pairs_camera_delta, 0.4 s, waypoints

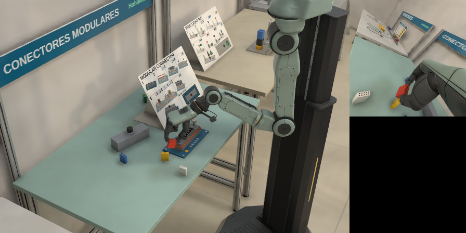R -10 98 2031, -27 81 52, -93 -7 -37, 16, tips 20 31 149, 21 79 150, 8 54 76, -13 51 67. Base. Camera 1335, -1 -84 -55

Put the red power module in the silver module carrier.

position x=+39 y=-68 z=+52 rotation rx=-2.4 ry=+26.2 rz=+10.4 grip=-15 thumb thumb_x=+1 thumb_y=+11 thumb_z=-3 index index_x=+1 index_y=-11 index_z=-3 middle middle_x=+0 middle_y=-1 middle_z=+1 ring ring_x=+0 ring_y=-1 ring_z=+0 | base forward=+0 left=+0 turn_left=+0.0
